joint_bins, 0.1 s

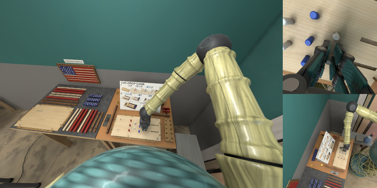R joints 110 1 35 121 -101 -34 113, 487 42 899, 0 0 -100, 6 -100 0, 10. Torso joints 835. Base. Camera 130 13 1685, 69 11 -72, 16 -99 0

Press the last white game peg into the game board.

127 127 128 127 127 128 129 0 128 128 128 128
